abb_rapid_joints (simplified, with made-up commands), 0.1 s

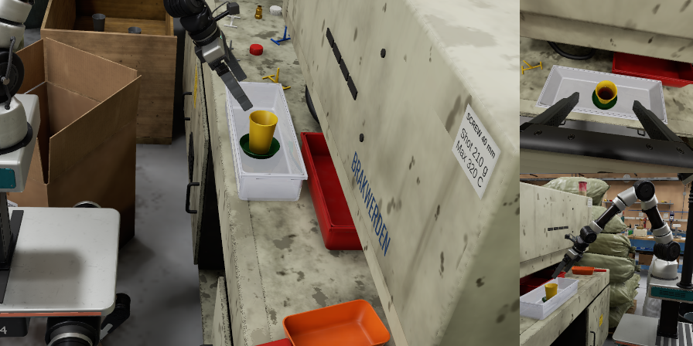R joints -47 26 -23 113 -29 13 -124, 571 209 184, 58 0 -82, 0 -100 0, 128. Torso joints 207. Camera 331 -1242 1033, 17 78 -60, 99 -12 12
MoveAbsJ [-47.0,26.2,-22.9,113.0,-29.5,12.8,-123.9], v10, fine, tool0;
g_MoveTo 128.0;
Set_torso [207.4];

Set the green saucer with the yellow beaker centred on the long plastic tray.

Stop;
